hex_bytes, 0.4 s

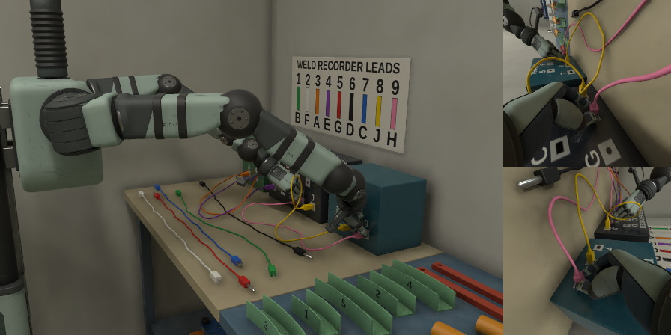R 259 418 1048, 56 81 16, -31 3 95, 1, tips 11 29 104, 15 47 105, 5 37 53, -8 37 46. L 130 419 1301, 55 77 32, -50 0 86, 0, tips 12 -31 104, 14 -50 107, 6 -38 53, -9 -36 47. Base. Camera 466, 0 24 97, 100 0 0

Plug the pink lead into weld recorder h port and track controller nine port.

83A7F47D1808818805F847A15FC93B7A79EB95A8008008008008008008507F27BB80B823815FFF7B5A4A93F77E59096B80081A85F80080D852800800800
